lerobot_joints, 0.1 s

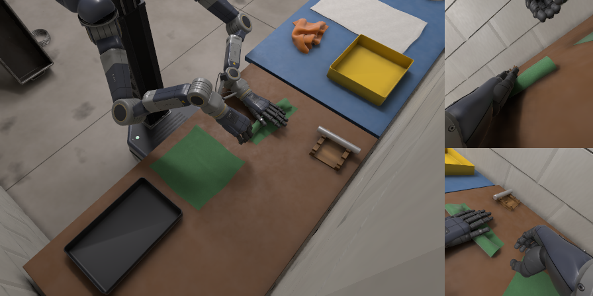R joints 26 62 -48 77 46 -78 18, 633 -120 957, 0 18 -98, 97 24 4, 24, tips 15 27 124, 21 66 125, 4 66 125, -12 67 122, -28 69 109. L joints 24 46 -85 79 -22 -53 83, 639 35 825, 54 -6 -84, -84 -1 -54, 28, tips 56 -105 72, 27 -143 97, 4 -153 102, -18 -145 98, -40 -120 88. Torso joints 533. Base. Camera 999 -640 1910, -33 39 -86, 75 66 0
{"right_j1.pos": 25.8, "right_j2.pos": 62.1, "right_j3.pos": -47.9, "right_j4.pos": 76.7, "right_j5.pos": 46.0, "right_j6.pos": -77.5, "right_j7.pos": 18.2, "right_grip.pos": 25, "right_thumb_x.pos": 15.2, "right_thumb_y.pos": 27.2, "right_thumb_z.pos": 124.3, "right_index_x.pos": 21.2, "right_index_y.pos": 65.9, "right_index_z.pos": 125.5, "right_middle_x.pos": 3.9, "right_middle_y.pos": 66.5, "right_middle_z.pos": 125.4, "right_ring_x.pos": -12.3, "right_ring_y.pos": 66.8, "right_ring_z.pos": 121.9, "right_little_x.pos": -27.8, "right_little_y.pos": 68.7, "right_little_z.pos": 109.2, "left_j1.pos": 24.0, "left_j2.pos": 45.9, "left_j3.pos": -84.6, "left_j4.pos": 78.9, "left_j5.pos": -22.0, "left_j6.pos": -52.6, "left_j7.pos": 82.7, "left_grip.pos": 29, "left_thumb_x.pos": 56.1, "left_thumb_y.pos": -105.0, "left_thumb_z.pos": 72.1, "left_index_x.pos": 26.7, "left_index_y.pos": -143.3, "left_index_z.pos": 96.8, "left_middle_x.pos": 4.4, "left_middle_y.pos": -152.9, "left_middle_z.pos": 102.1, "left_ring_x.pos": -18.2, "left_ring_y.pos": -144.8, "left_ring_z.pos": 98.0, "left_little_x.pos": -40.1, "left_little_y.pos": -120.1, "left_little_z.pos": 87.6, "t1.pos": 533.4, "forward.pos": 0.0, "left.pos": 0.0, "turn_left.pos": 0.0}

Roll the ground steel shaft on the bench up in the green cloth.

{"right_j1.pos": 25.7, "right_j2.pos": 62.2, "right_j3.pos": -47.8, "right_j4.pos": 76.4, "right_j5.pos": 46.1, "right_j6.pos": -77.5, "right_j7.pos": 18.2, "right_grip.pos": 25, "right_thumb_x.pos": 15.2, "right_thumb_y.pos": 27.2, "right_thumb_z.pos": 124.3, "right_index_x.pos": 21.2, "right_index_y.pos": 65.8, "right_index_z.pos": 125.5, "right_middle_x.pos": 4.0, "right_middle_y.pos": 66.2, "right_middle_z.pos": 124.9, "right_ring_x.pos": -12.3, "right_ring_y.pos": 67.0, "right_ring_z.pos": 121.9, "right_little_x.pos": -28.0, "right_little_y.pos": 69.0, "right_little_z.pos": 108.9, "left_j1.pos": 20.8, "left_j2.pos": 47.2, "left_j3.pos": -82.4, "left_j4.pos": 73.1, "left_j5.pos": -23.4, "left_j6.pos": -49.9, "left_j7.pos": 84.7, "left_grip.pos": 32, "left_thumb_x.pos": 54.1, "left_thumb_y.pos": -101.9, "left_thumb_z.pos": 78.2, "left_index_x.pos": 26.6, "left_index_y.pos": -142.7, "left_index_z.pos": 97.1, "left_middle_x.pos": 4.2, "left_middle_y.pos": -153.4, "left_middle_z.pos": 102.1, "left_ring_x.pos": -17.7, "left_ring_y.pos": -144.7, "left_ring_z.pos": 97.6, "left_little_x.pos": -40.0, "left_little_y.pos": -122.7, "left_little_z.pos": 85.6, "t1.pos": 533.0, "forward.pos": 0.1, "left.pos": 0.0, "turn_left.pos": 0.0}
